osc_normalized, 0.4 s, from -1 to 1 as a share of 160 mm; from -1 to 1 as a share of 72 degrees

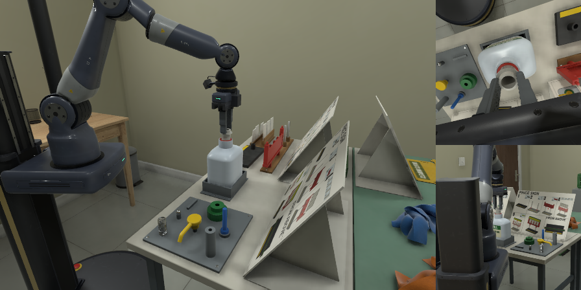R 567 19 218, 0 1 -100, 43 90 1, 29. Camera 558 -749 450, -2 93 -35, 100 2 0

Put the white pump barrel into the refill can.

[-0.002, 0.005, -0.118, -0.001, 0.003, 0.000, 1.00]
